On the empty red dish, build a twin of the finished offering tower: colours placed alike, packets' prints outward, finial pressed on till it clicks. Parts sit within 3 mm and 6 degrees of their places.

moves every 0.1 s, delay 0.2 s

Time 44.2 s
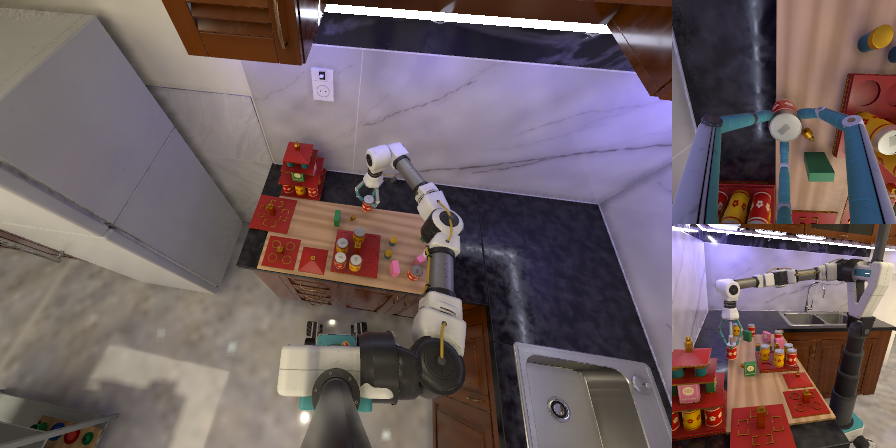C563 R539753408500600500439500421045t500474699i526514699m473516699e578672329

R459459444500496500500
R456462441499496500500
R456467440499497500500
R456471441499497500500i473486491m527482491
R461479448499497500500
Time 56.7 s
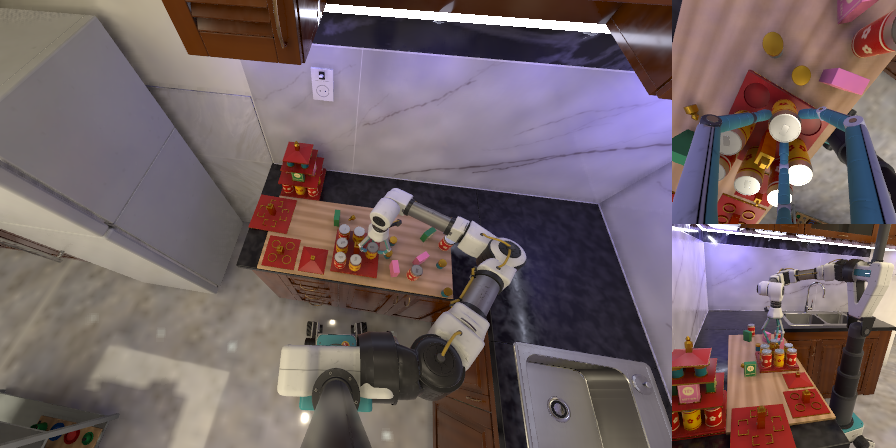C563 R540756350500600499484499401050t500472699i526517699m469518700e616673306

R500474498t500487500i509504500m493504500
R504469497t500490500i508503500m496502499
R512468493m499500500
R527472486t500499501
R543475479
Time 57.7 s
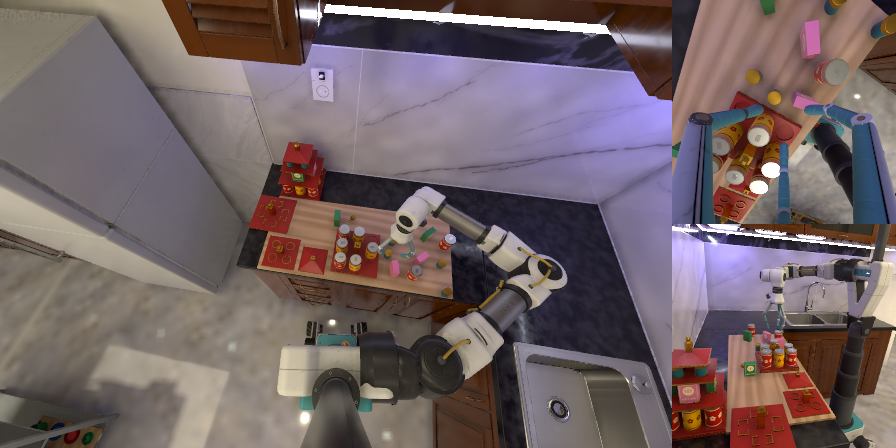C563 R560741340500600500485500401072t500457700i536521699m463521700e630664290

R551525463
R538526470500499499500
R526523479
R514514488
hold
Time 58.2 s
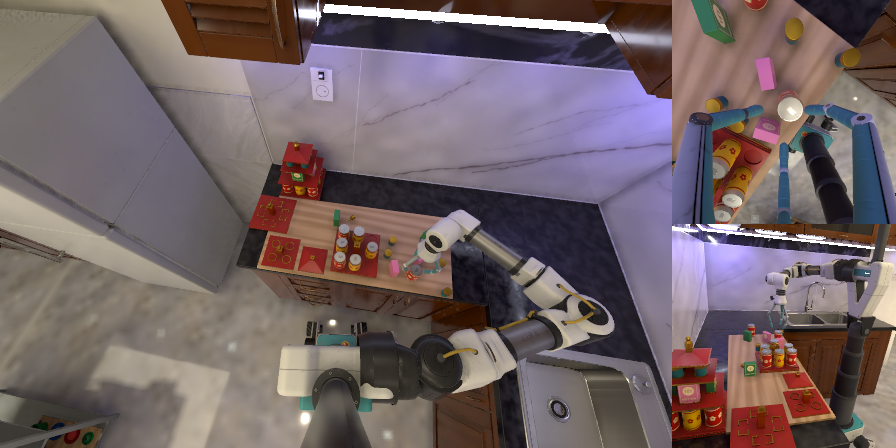C563 R581749326500600500486500401072t500457700i536521699m463521700e641661264

hold
hold
hold
R498501502t500501500i499499500m501499500
R498504504t500507499i492495499m508495499
R498510504t500502500i498499500m502499500
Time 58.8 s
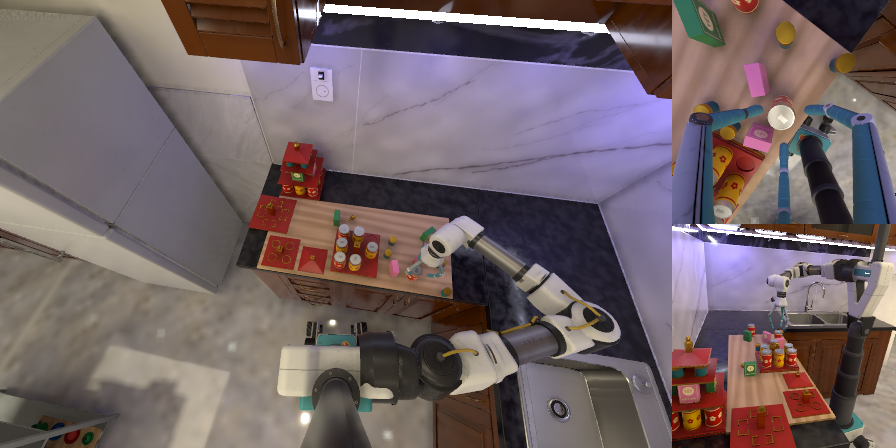C563 R584752324500600500487500401072t500457700i536521699m463521700e642661260

R499515502t500505499i495497499m506497499
R499518500t500500501i502501500m499501500
R499518499i501501500m499501500
R499515499t500499500i502501501
R499510499500500500500
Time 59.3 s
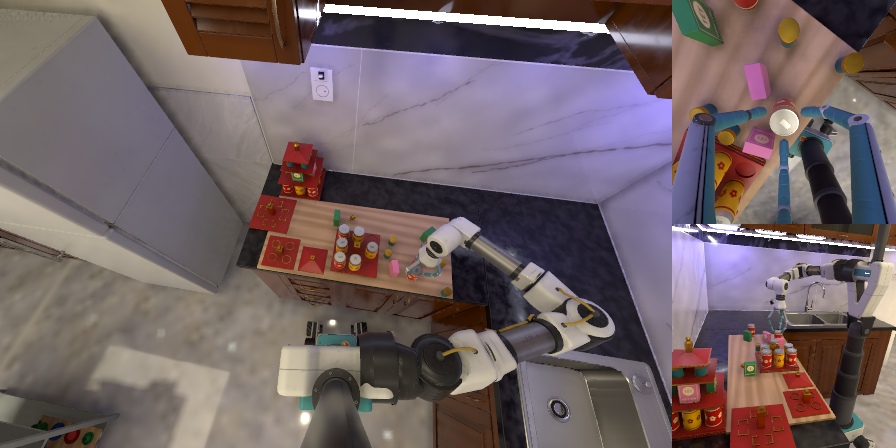C563 R584757326500600500487500401061t500462700i532518699m469518699e642662262

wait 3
R499499499
hold
hold
R499500499t500505500i496498500m504498500
hold
Rt500504500i496498500m504498500
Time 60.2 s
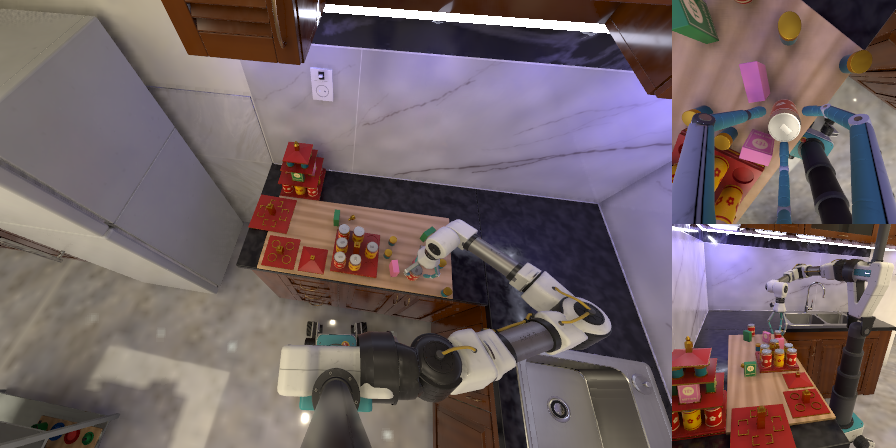C563 R584760326500600500487500401063t500462699i533519699m467519699e641663262

Rt500504500i496498500m504497500
Rt500504500i496497500
Rt500504500i496497500m499500500
Rt500504500i496497500
R499497499i495497499m507496499
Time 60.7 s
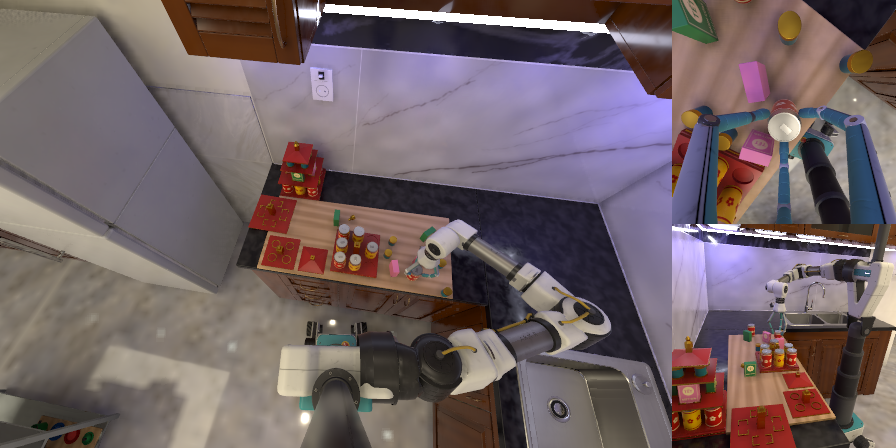C563 R584761326500600500487500401050t500470699i527516699m472516699e641664263

R499487499t500511497i485491495m517490496
R497474500t500519494i475486491m526485492
R493455505t500521493i473485490m526485491
R486441511500499500500t500519494i474485491
R475437521500498500500t500518495m526484491e494492524
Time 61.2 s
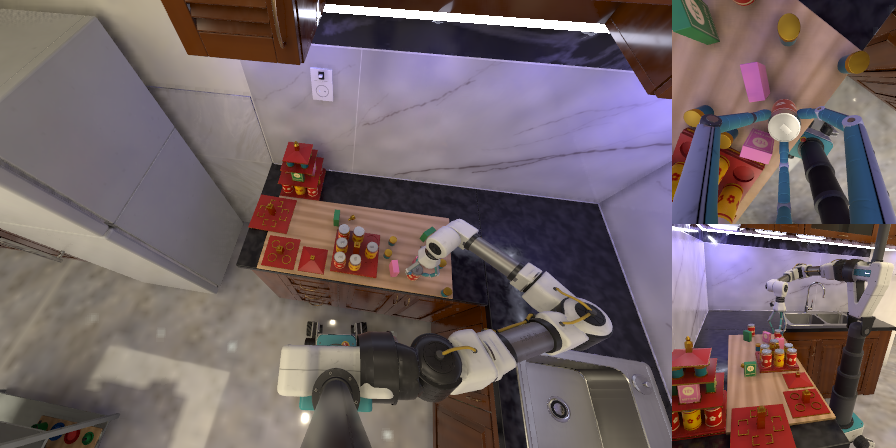C563 R584758325500600500487500401046t500472699i525514699m473516699e641663262

R465441531i474484491e488494541
R456451540499497500500e480496557
R449461546e473499565
R445471550500497500500e466501568
R443479552500497500500e461500567
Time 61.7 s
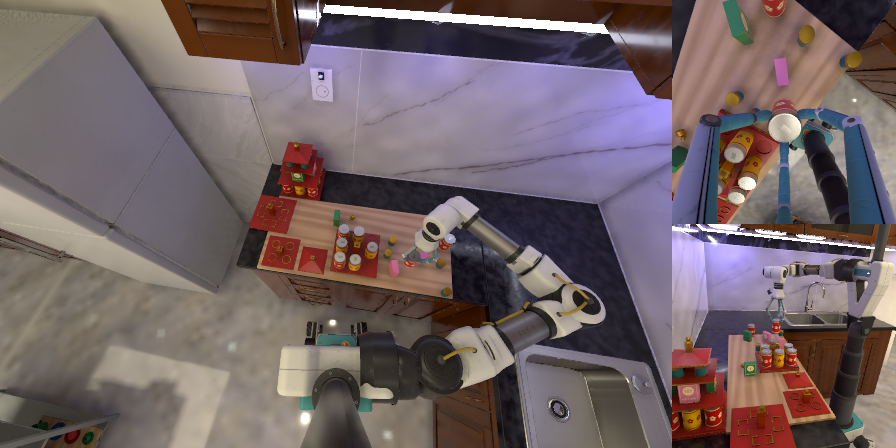C563 R574736335500600500489500401045t500473698i525515699m473516699e638660274

R442487552
R443494551500498500500
R450501545501498500500
R459507536
R474518522
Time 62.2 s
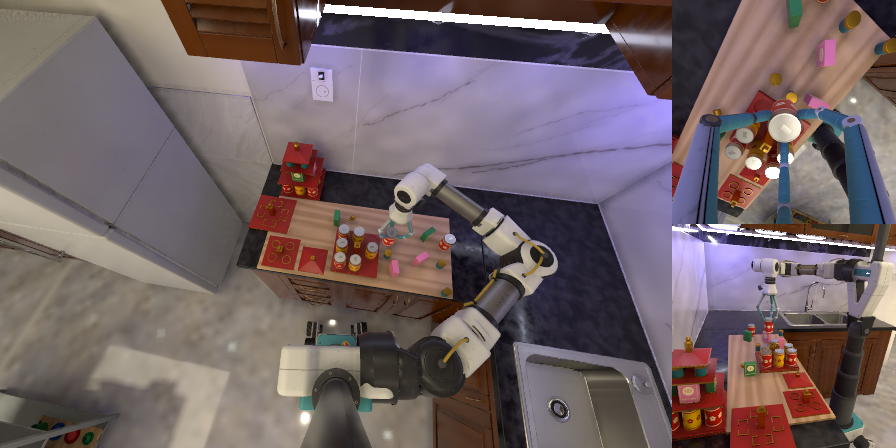C563 R553728356500600499492499400045t500473698i525515699m473516699e622660301

R486530510501499500500
R495545503
R499553499
R500551499
R499540498
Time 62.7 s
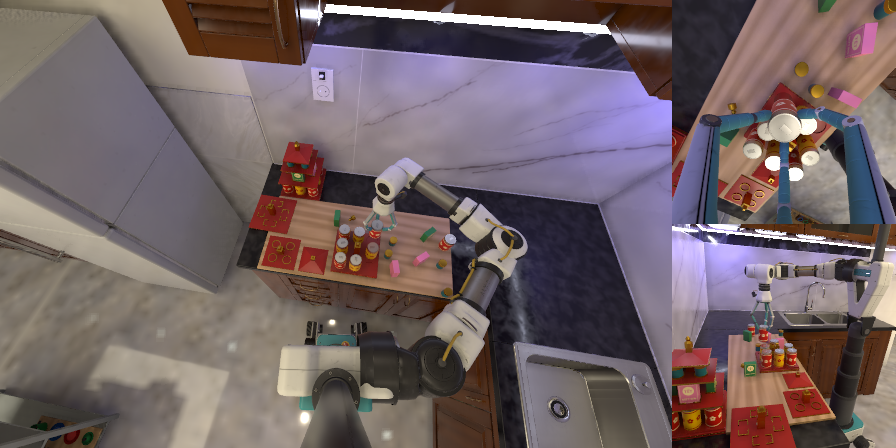C563 R543737365500600499494499400045t500473698i525515699m473516699e612665311

R499523499
hold
hold
hold
hold
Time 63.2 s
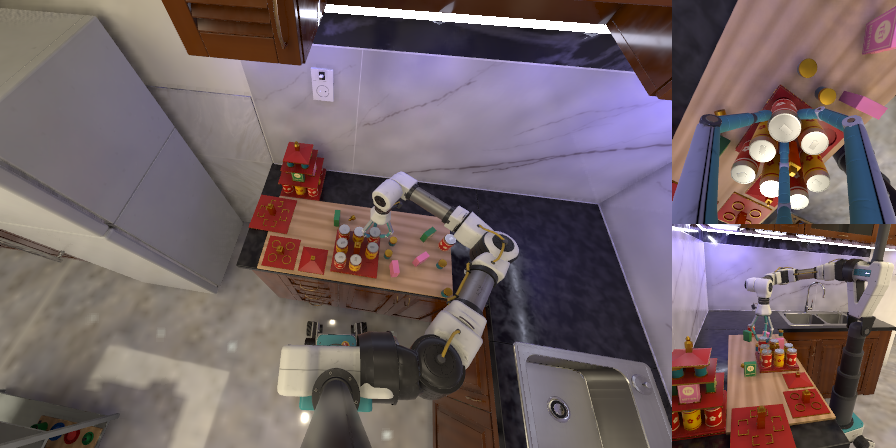C563 R542753365500600499494499400045t500473698i525515699m473516699e611672310

R499500499
R499501500500500499500
R499503500
R499505500
R499506499
R499506499
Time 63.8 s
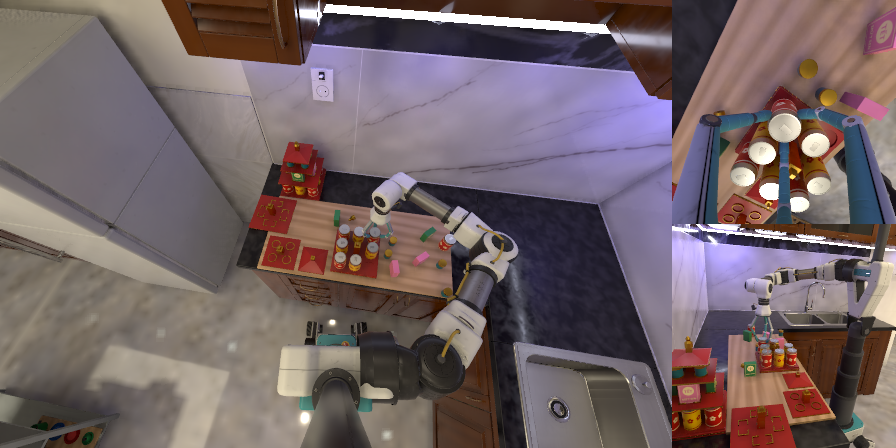C563 R543753366500600500494500400045t500473698i525515699m473516699e611672310

R499504499
R499503499
hold
R499500499
hold
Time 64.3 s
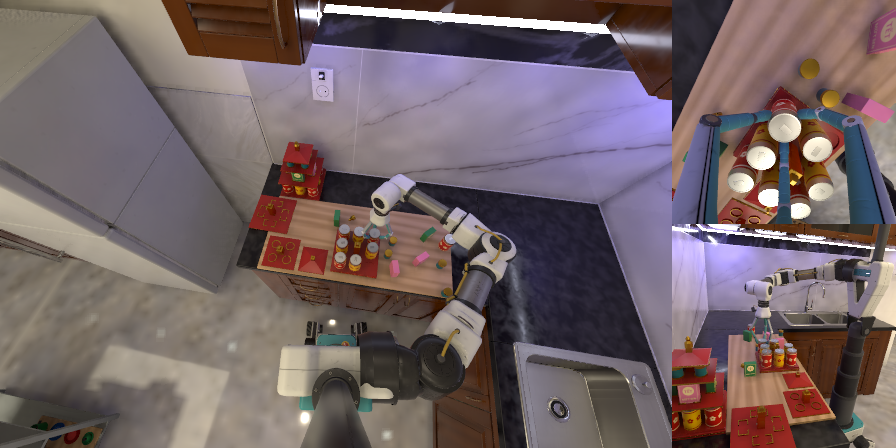C563 R543756366501600499494499400045t500473698i525515699m473516699e611673310

hold
Rt500509498i487491496m514492496
Rt500499500i500500501m500500501
R499499499i501500500m499500500
R499498499t500499500i501501500m499501500
R499496499t500499500i501501499m499501499
R499492499t500498500i502501500m498501500
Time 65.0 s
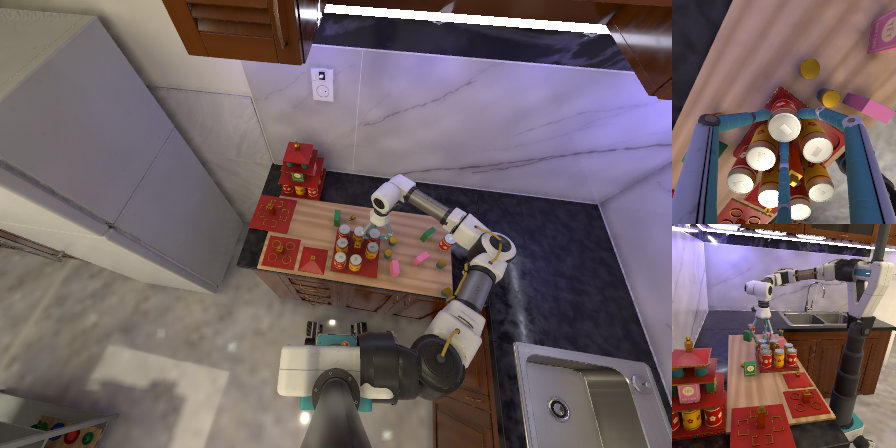C563 R543757366501600499494500400049t500471698i526515700m471517700e611673311

R499482499t500490500i508504500m493503500
R500472499t500488501i509505500m493504500
R508466498i507504500m495503500
R519465496500499500500
R539467495e527480478
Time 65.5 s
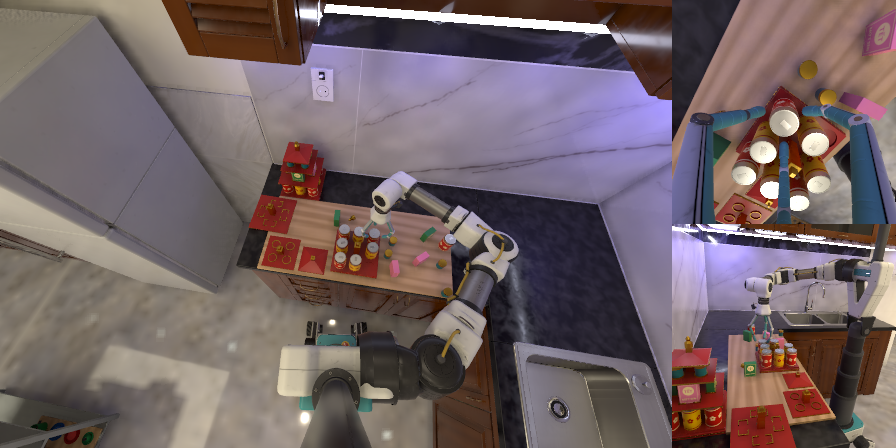C563 R543751366501600500494500400069t500459699i534520699m464521699e611672310

R556469494500498500500
R571473493500497500500
R577477492500496500500
R581482492500496500500
R582488492500496500500
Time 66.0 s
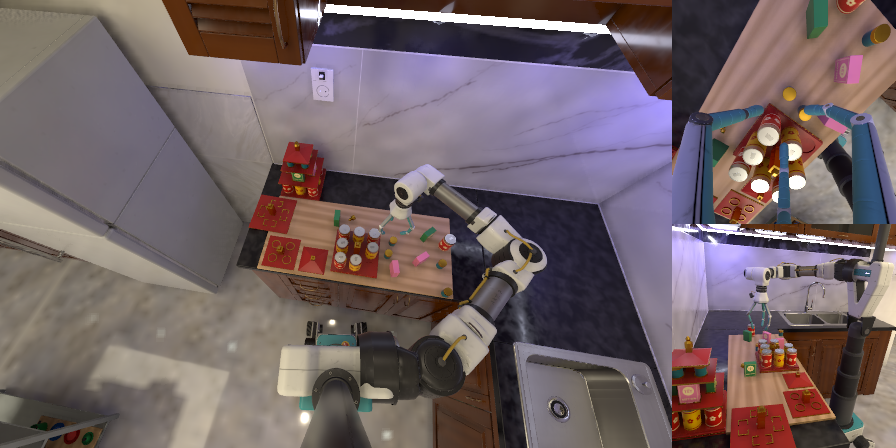C563 R562739364500600500497500400071t500458699i536521699m463521700e622664302

R582496492500496500500
R581503492500496500500
R580513493500496499500
R578520493500496499500
R573529493
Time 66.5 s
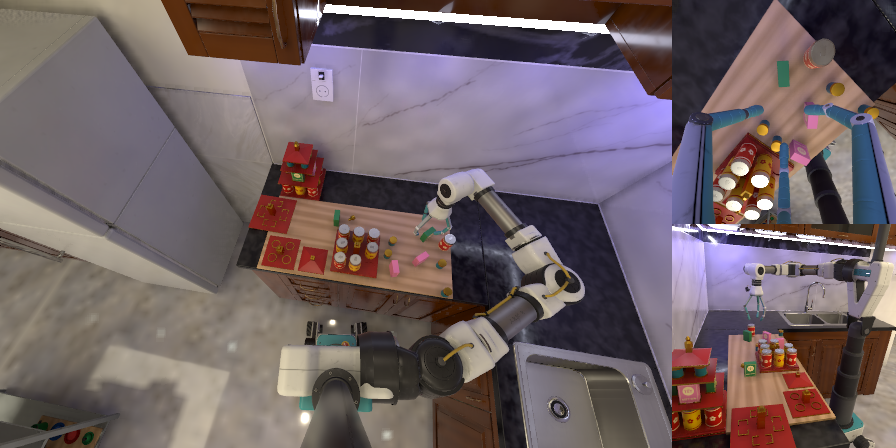C563 R595736362499600500503500400071t500458699i536521699m463521700e634661283

R566534493500497500500
R551533494
R536528496
R519517498501499499500
R508508498
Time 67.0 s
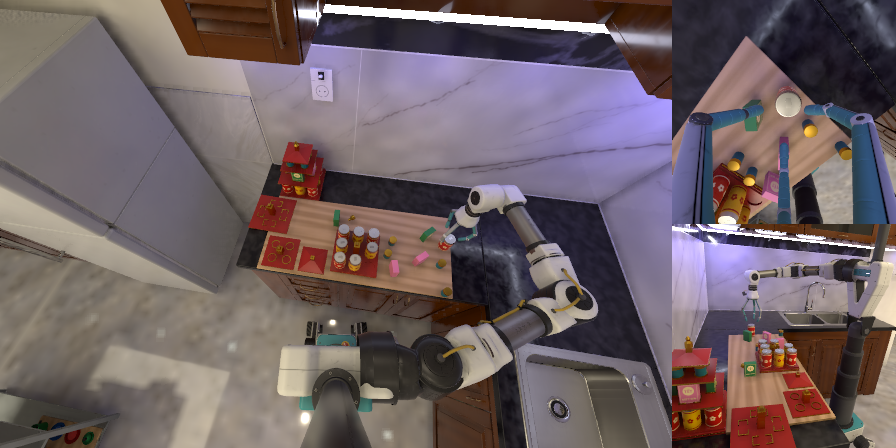C563 R622749360499600499507500400071t500458699i536521699m463521700e638663273

Re500498500
hold
hold
hold
hold
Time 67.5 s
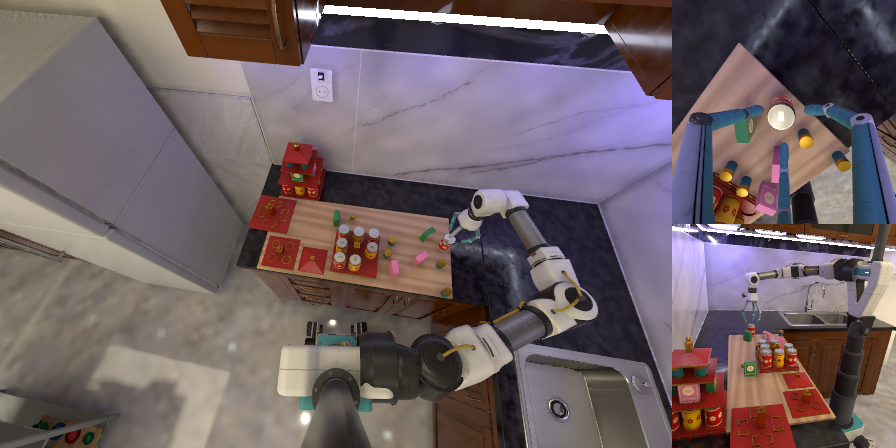C563 R626753359500600500508500400071t500458699i536521699m463521700e638664272

hold
R499500502t500503500i498499500m502498500
R498503505i496498500m504498500
R498509505t500510499i488493498m512493498
R498514503t500502500i498499500m502499500
R499517500t500499500i503501500
R499517498i505503501
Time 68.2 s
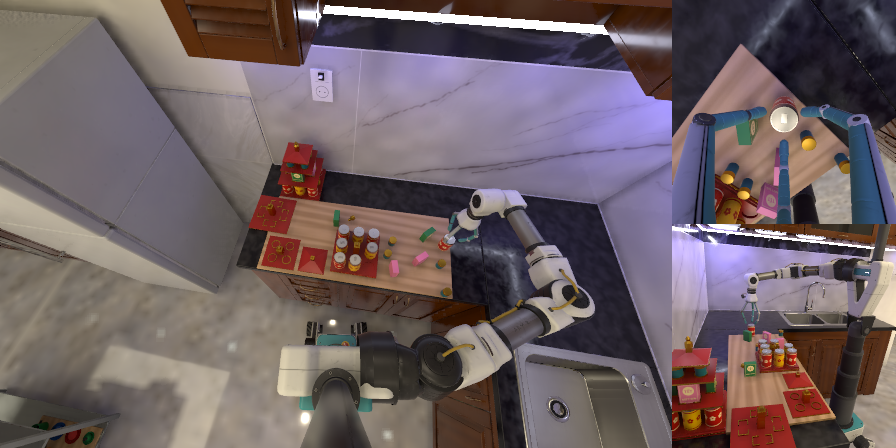C563 R626755361500600500508500400054t500465699i528516698m471517699e638664273

R499514498
R499509499
hold
hold
hold
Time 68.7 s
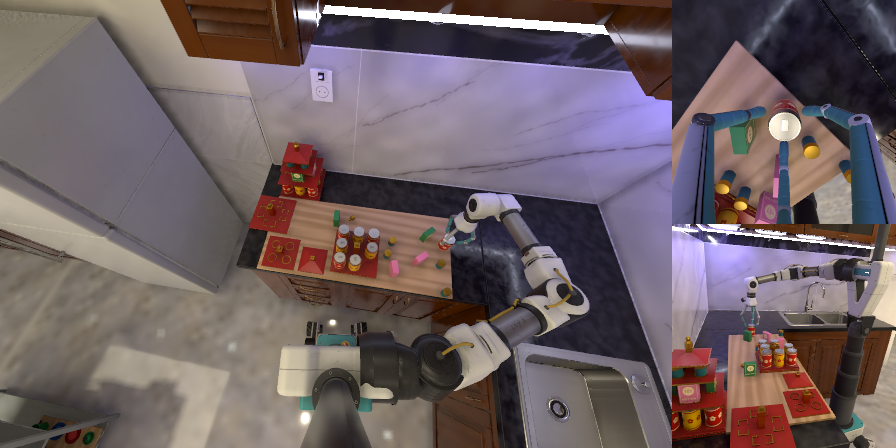C563 R626761361500600500508500400063t500462699i533519699m467519700e637666274

hold
R498500499t500505500i496497500m504497500
hold
Rt500505500i496497500m504497500
R499499499t500505500i496498500m505498500
Ri496498500m501500500
Rt500504500i495498500
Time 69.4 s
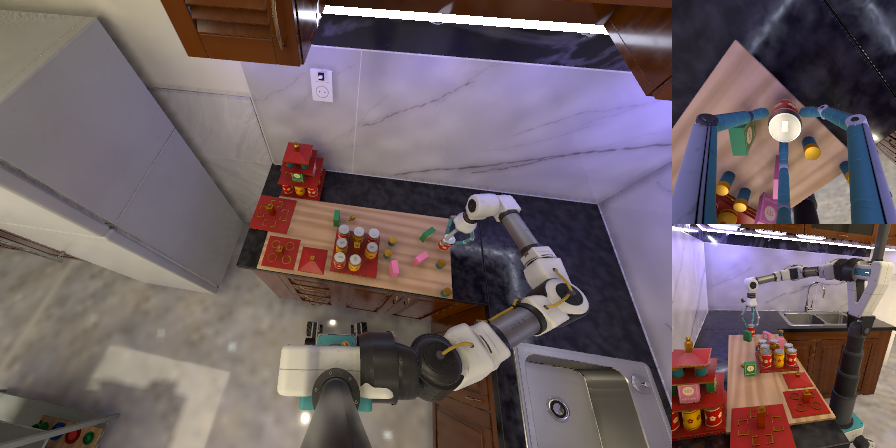C563 R626762361500600500508500400054t500467699i529516699m471517700e637667275

Rt500504500i500501500
R499497499t500501500i499499500m502499500
R498486498t500507498i489493497m512493497
R495473497t500515496i478487493m522487494
R482459494500498500500t500521494i472484490m528484491
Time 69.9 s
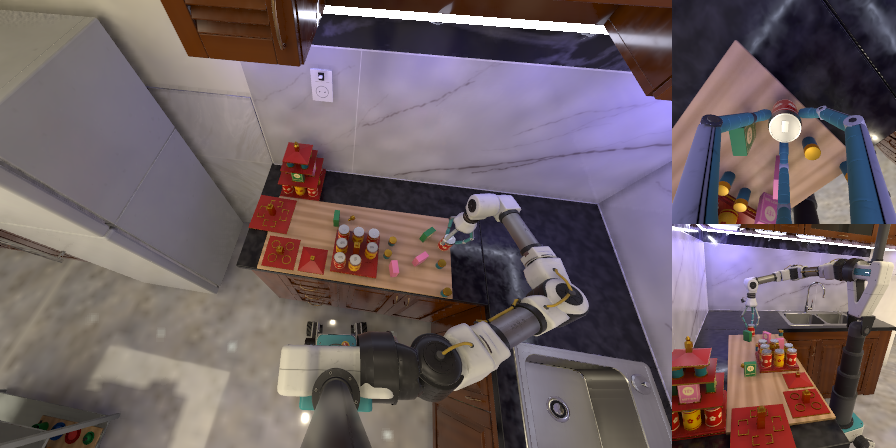C563 R626761361500600500508500400049t500472699i527516700m471517700e637667274

R467452489500496500500t500520494m527485491
R449452484500494500500
R437457480500493500500m527485491
R430465478500492500500t500518495
R426470477500491500500e498495507
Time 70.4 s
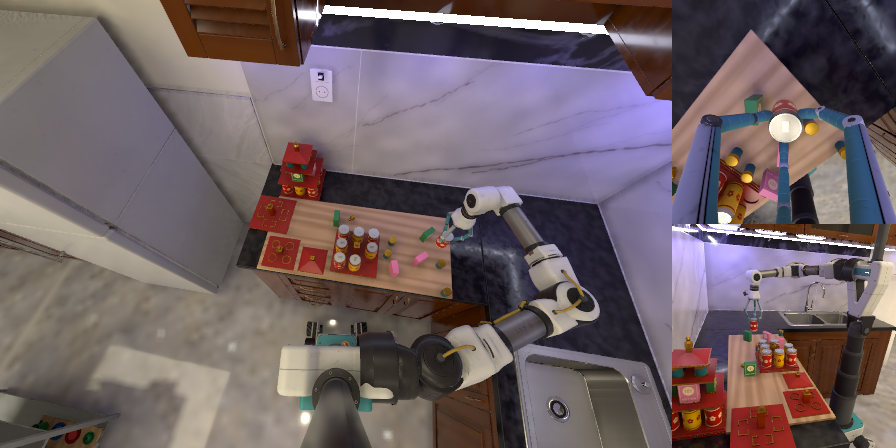C563 R615746358500600501512501401045t500474698i526515699m472516699e638663272

R424475476499491500500e496494513
R423479475499491500500
R423481475499490501500
R423483476499490501500
R422485475499490501500
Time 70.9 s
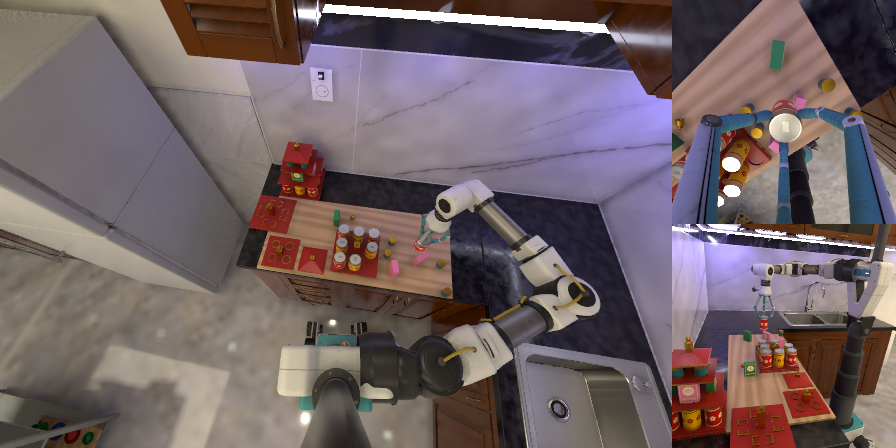C563 R585735349501600501524501403045t500474698i526515699m472516699e637659275

R422487475499490500500i472486491m528486491
R422490475500491500500
R424492476500492500500
R432495478500493501500e470501540
R443500481499494501500e474503533
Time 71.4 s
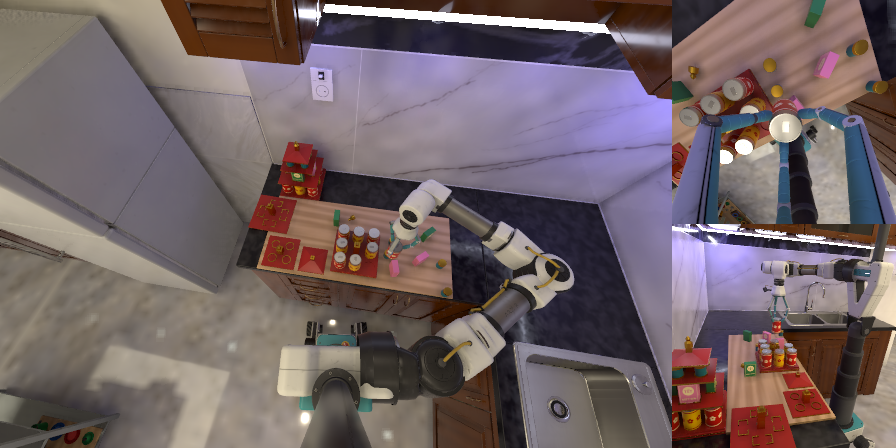C563 R555730339500600501537501407045t500474698i526515699m472516699e630661290

R462512487499496501500
R479526492500497500500
R492543496500498500500
R498553498
R499551499
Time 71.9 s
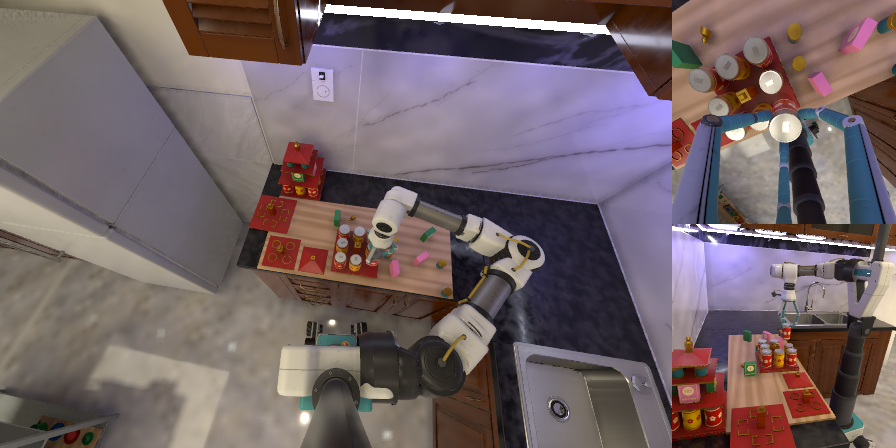C563 R537735334500600500543500410045t500474698i526515699m472516699e620663303

R499541499
R499525499
hold
hold
hold
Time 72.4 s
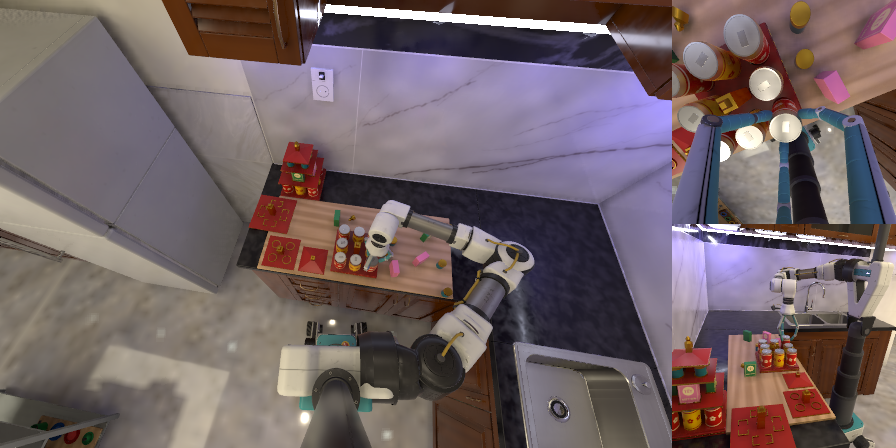C563 R537752333500600500544500410045t500474698i526515699m472516699e619672303

hold
R498500499499500500500i471486490m529487490
R498502500498500500500
R498504500
R499506499
R499506499
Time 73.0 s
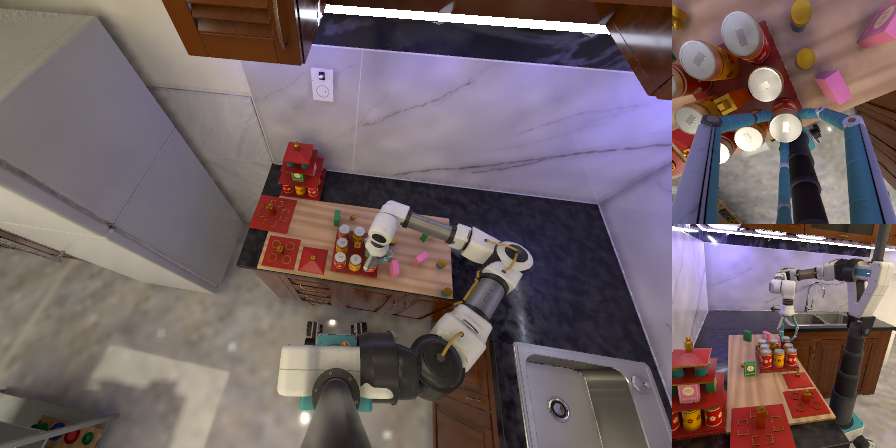C563 R537753334500600499544499410045t500474698i526515699m473516699e619673303

R499505499
R499504499
R499503499
R499502499i472487491m528486491
hold
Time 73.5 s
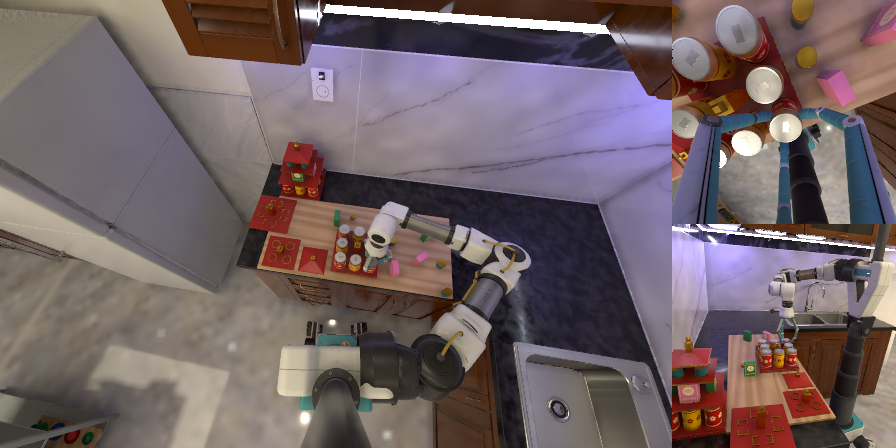C563 R537756334500600498544499410045t500474698i526515699m473516699e619674303

Rt500517495i471487490
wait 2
Rt500508498i485493496m515493496
Rt500499500i500499500m501500500
Ri501500500m499500500
R499497499t500499500i501501500m499501500
R499495499t500499500i501501500m499501500
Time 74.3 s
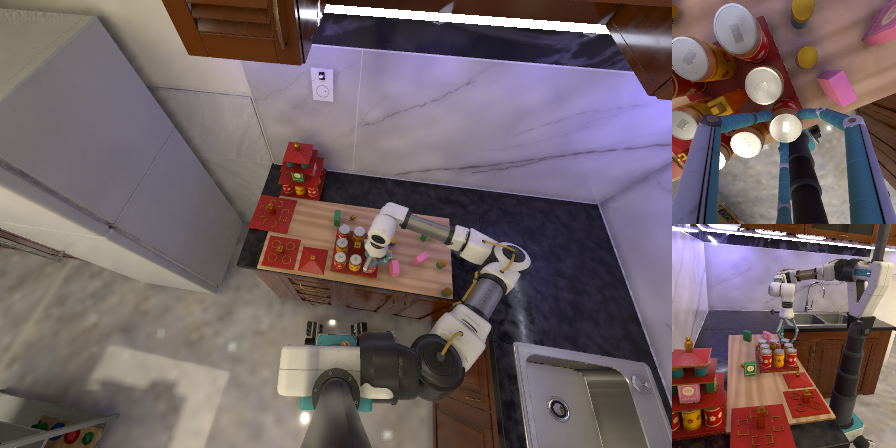C563 R537757334500600498544499410047t500473698i526516699m472517700e619674303

R499492499t500498500i502501500m498501500
R499483499t500492501i504502500m496502500
R498474499t500491501e502486501
R494469504t500494501m499500500
R486469511
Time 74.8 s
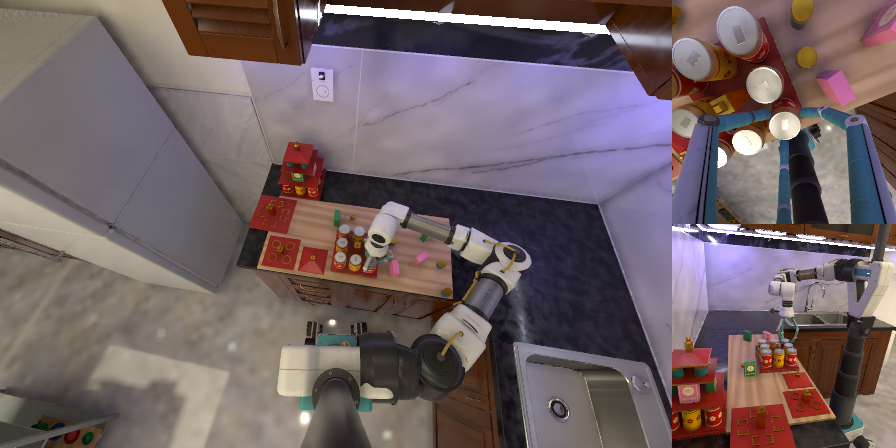C563 R537755334500600498544499410055t500469699i530517700m469519700e619673303

R474472525500501499500
R462474538500502499500
R451478548500503500500
R446481553501503500500
R444486556501504500500
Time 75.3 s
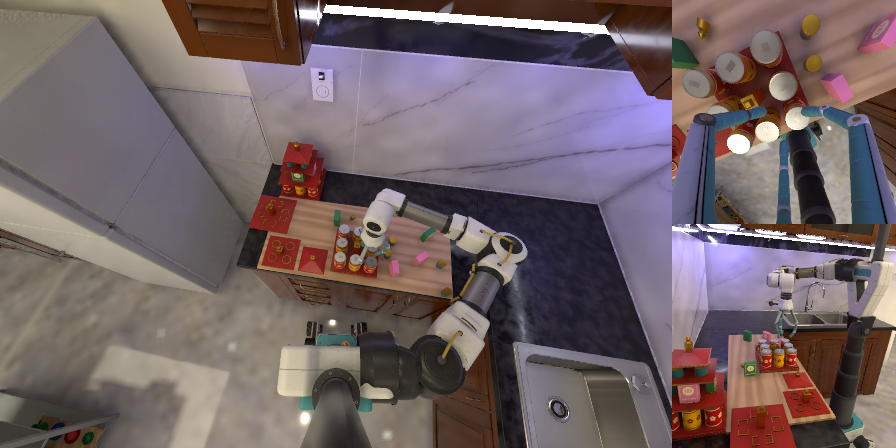C563 R530743341500600499543499410062t500463700i532518700m467519700e612669310

R444490556501504500500
R443495557501504500500
R443499557502504500500
R443505557502504500500
R444510556502504501500
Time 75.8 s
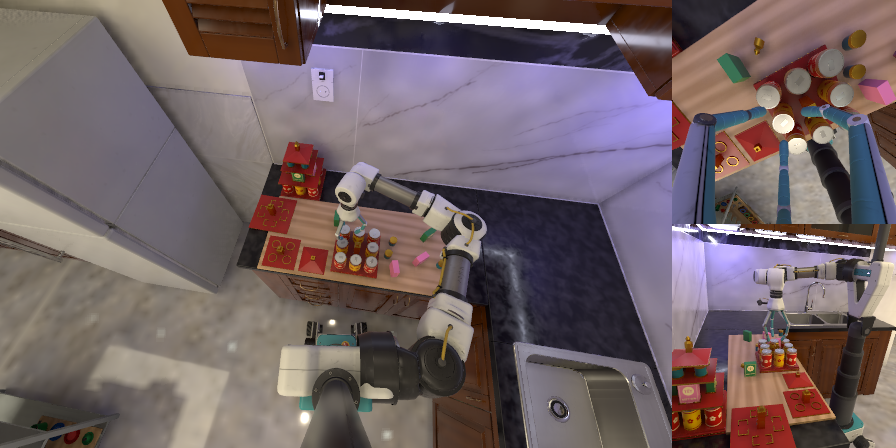C563 R509738363500600498539498408062t500463700i532518700m467519700e589667326

R447516553502503501500
R452521549503503501500
R462521539
R472519528
R485512516502501500500
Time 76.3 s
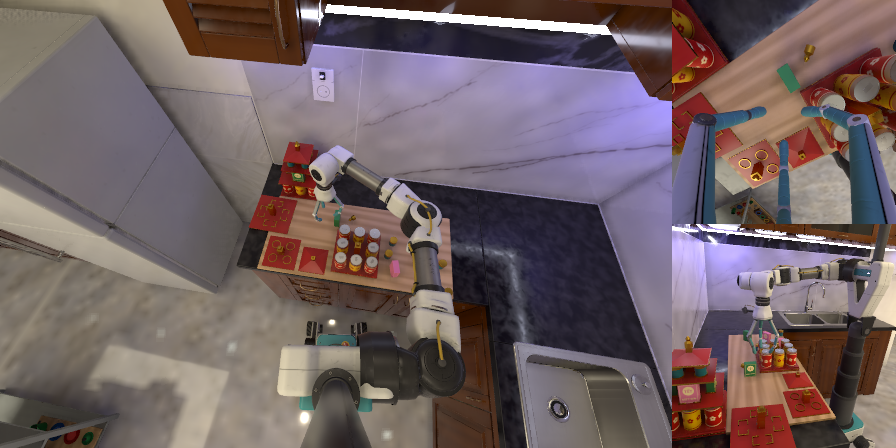C563 R488742385500600498534498406062t500463700i532518700m467519700e560668334

hold
hold
hold
hold
hold
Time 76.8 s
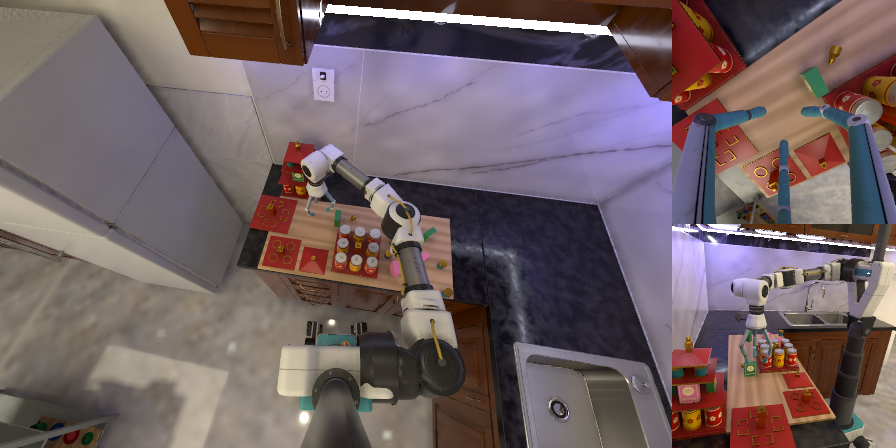C563 R481748393500600500533500405062t500463700i532518700m467519700e548669334

B501503500
B502512500
B504525500
R494500499 B506539500
B508551500
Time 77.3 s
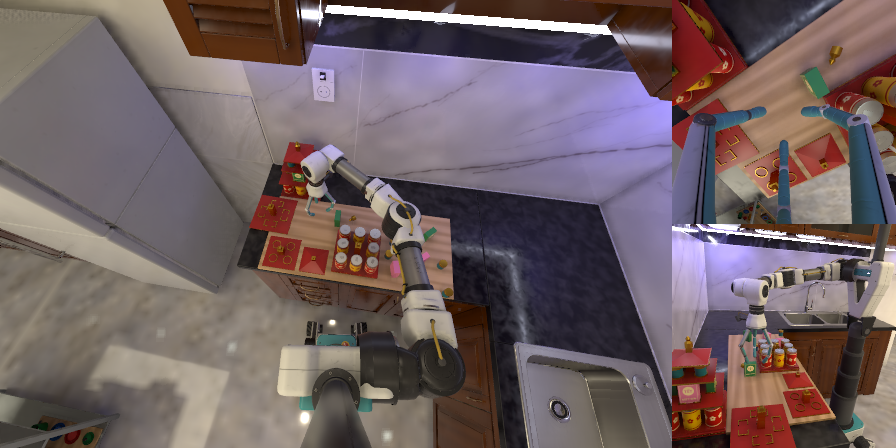C563 R480748393499600500533500405062t500463700i532518700m467519700e546669334

B510560500
B511565501
B511565501
B510563500
B510558500
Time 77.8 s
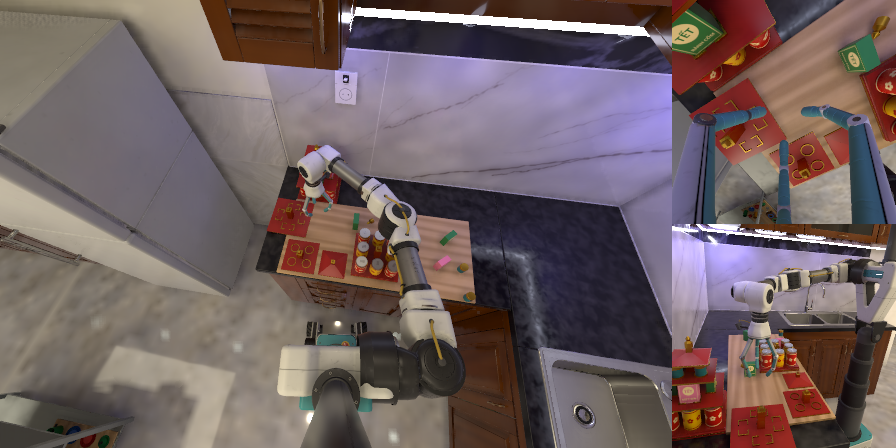C563 R477748393500600500533500406062t500463700i532518700m467519700e542669334

B509551500
B507541501
B505530501
B503516500
hold
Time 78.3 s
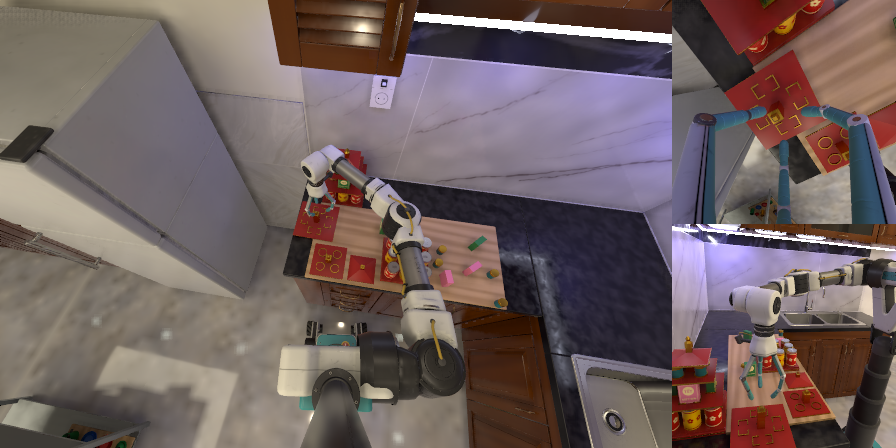C563 R483748393500600500533500405062t500463700i532518700m467519700e552669334

hold
hold
hold
hold
hold
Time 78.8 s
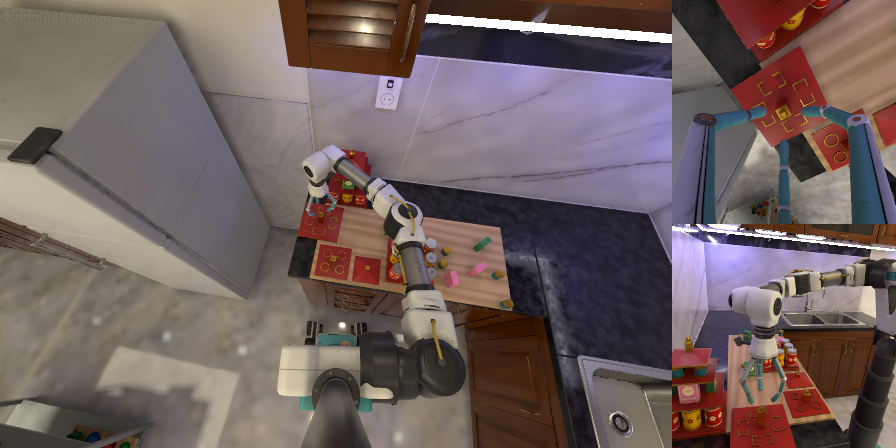C563 R483748393500600500532500405062t500463700i532518700m467519700e551669334

hold
hold
hold
hold
R501499499t500504500i497498500m503498500
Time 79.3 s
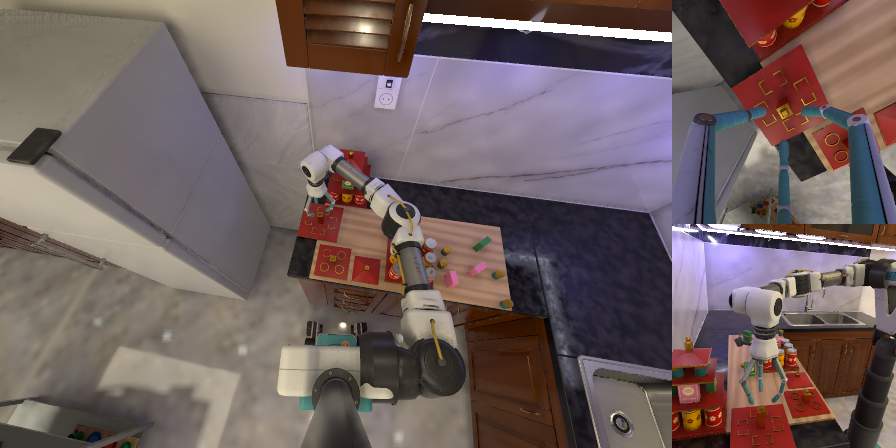C563 R481748393500600500533500405062t500463700i532518700m467519700e548669334

R503499499t500505500i496497500m505497500
R504506499t500505500
R504512499t500506499i493496499m507496499
R502513499t500501500i499500500m501499500
hold
